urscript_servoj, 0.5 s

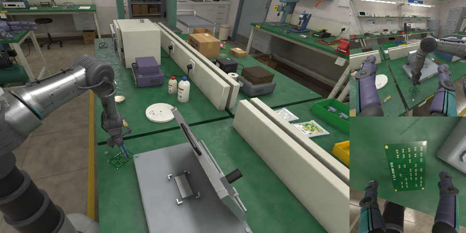R joints 102 7 6 96 131 10 -34, 311 -186 45, -1 0 -100, -21 -98 0, 83, tips 0 -50 96, 8 49 97, -8 49 97. L joints 145 77 56 128 -7 -26 24, 286 99 494, 30 -95 -7, -95 -29 -9, 83, tips 0 50 96, 8 -49 97, -8 -49 97. Torso joints 406. Camera -71 -609 657, 72 32 -62, 44 -90 4
servoj([1.7790, 0.1192, 0.1119, 1.6678, 2.2807, 0.1777, -0.5996]) # right
rq_move(0) # right
set_thumb([0.000, -0.050, 0.096]) # right
set_index([0.008, 0.049, 0.097]) # right
set_middle([-0.008, 0.049, 0.097]) # right
servoj([2.5359, 1.3354, 0.9801, 2.2387, -0.1179, -0.4570, 0.4251]) # left
rq_move(0) # left
set_thumb([0.000, 0.050, 0.096]) # left
set_index([0.008, -0.049, 0.097]) # left
set_middle([-0.008, -0.049, 0.097]) # left
set_torso([0.406])

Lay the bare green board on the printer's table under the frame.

servoj([1.7751, 0.1161, 0.1085, 1.6652, 2.2785, 0.1718, -0.5986]) # right
rq_move(52) # right
set_thumb([0.000, -0.035, 0.098]) # right
set_index([0.008, 0.037, 0.098]) # right
set_middle([-0.008, 0.037, 0.098]) # right
